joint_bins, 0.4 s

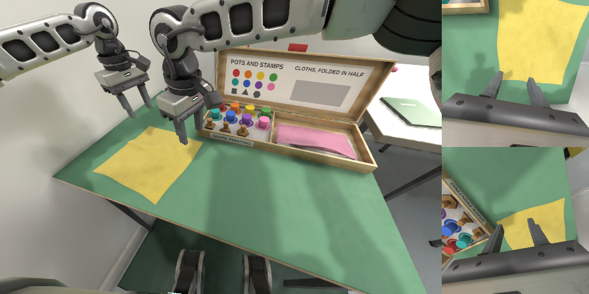R joints 116 -5 -107 80 -61 75 16, 403 102 131, 3 4 -100, -88 48 0, 51. L joints 97 49 -87 81 -83 98 -86, 504 287 130, -3 -5 -100, -88 48 0, 51. Torso joints 233. Base. Head 4 47. Camera 120 6 386, 68 5 -73, 7 -100 0

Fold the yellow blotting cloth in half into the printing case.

128 128 128 128 128 128 128 118 128 128 128 128 128 128 128 118 128 128 128 156 128 128
